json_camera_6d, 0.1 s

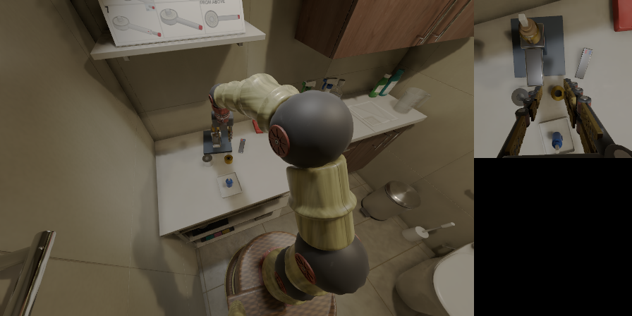R -67 -111 821, -3 40 91, 99 -9 7, 42. Base. Camera 756, 0 -61 -79
{"arm": {"position": [-0.067, -0.111, 0.821], "rotation": [-0.115, -0.910, 0.398, 0.993, -0.092, 0.075], "gripper": 0.042}, "base": [0.000, 0.000, 0.000]}

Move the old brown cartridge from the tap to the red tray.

{"arm": {"position": [-0.087, -0.150, 0.818], "rotation": [-0.102, -0.985, 0.138, 0.993, -0.092, 0.076], "gripper": 0.042}, "base": [0.000, 0.000, 0.000]}
